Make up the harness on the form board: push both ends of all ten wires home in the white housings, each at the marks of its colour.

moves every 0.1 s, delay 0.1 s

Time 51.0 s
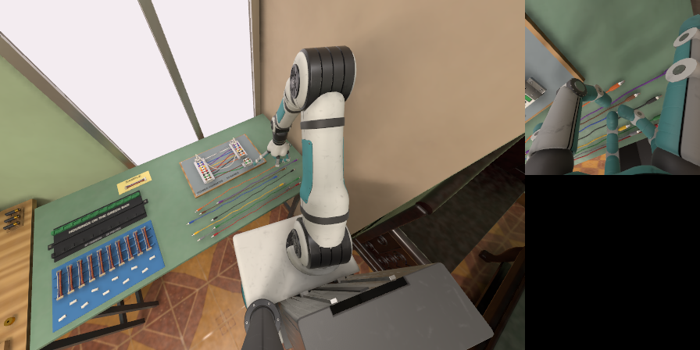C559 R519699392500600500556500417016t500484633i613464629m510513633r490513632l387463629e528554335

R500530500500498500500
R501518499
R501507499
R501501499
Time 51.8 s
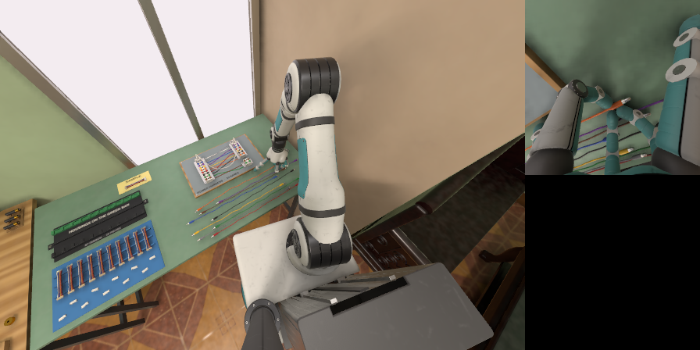C559 R519710392500600500558500419009t500488632i613464629m507510632r492510632l387463629e527560340

Rt500500501m500499500r503496500
Rt500499500r503496500
Rt500502499m499499499r501499499
Rt500505497i498500502m497497497r502498497l503501503
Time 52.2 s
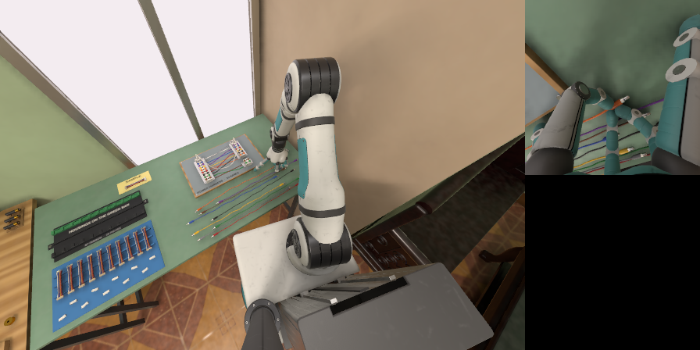C559 R519710392500600500558499419005t500489632i613464629m508509633r494507633l387463629e527560340

Rt500507496i494502505m495495496r503496496l506502505
Rt500507496i494502506r504495496l506502505
Rt500504498i494502505m497497498r502497498l506502505
Rt500503498i494502505r502498498l506502505
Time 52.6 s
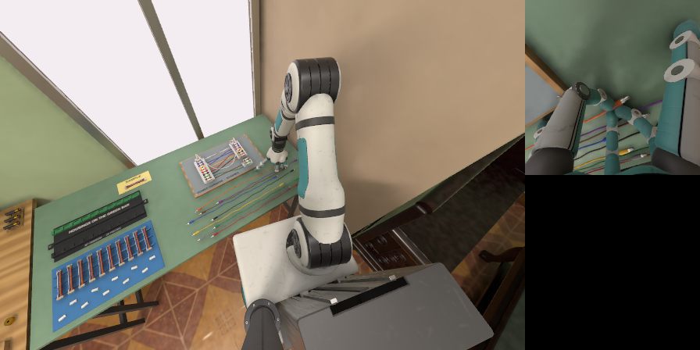C559 R519710392500600500558500419004t500491632i608465633m507509632r494508632l392465633e527560340

hold
hold
R498485497502494502500i497501502
R495468496504486504500
R490458494505478505500i498500501l503501502
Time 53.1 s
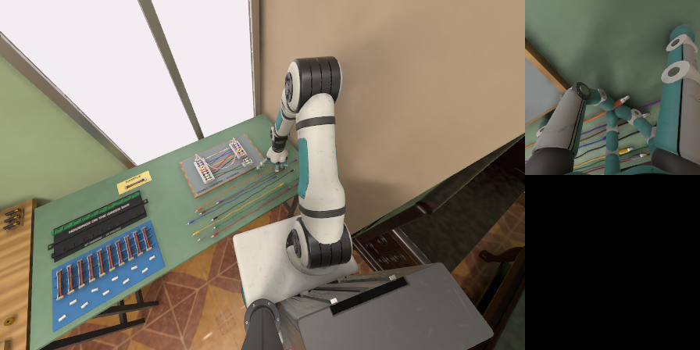C559 R518704391497600503566504425004t500491632i604466636m507509633r494508632l396466637e528555335

R486459491505471507500i496501502l502501502
R482471490504467508500t500504497i495501503m497496497r503497497l503501502
R480485489503465507500i495502504
R478494488502463507500t500505496i496501503m496495496l501500501
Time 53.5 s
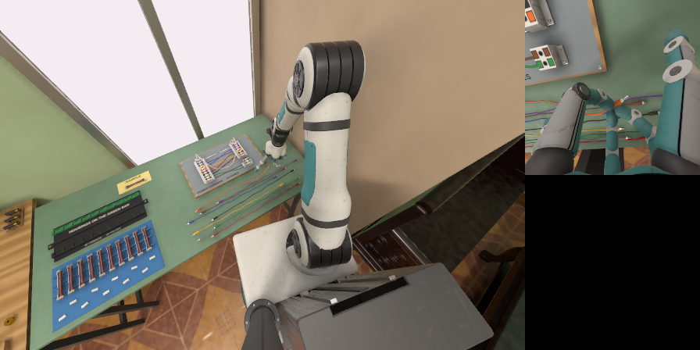C559 R511691388486599506589515458004t500491632i600467639m507509633r494508632l399467639e529546326

R478496488501462507500i494502503r504496496l503501502
R478497487500462507500
R478497487499462508500t500506496i495502503r504495496l502501501
R477498488497462507500i496501502l502501501
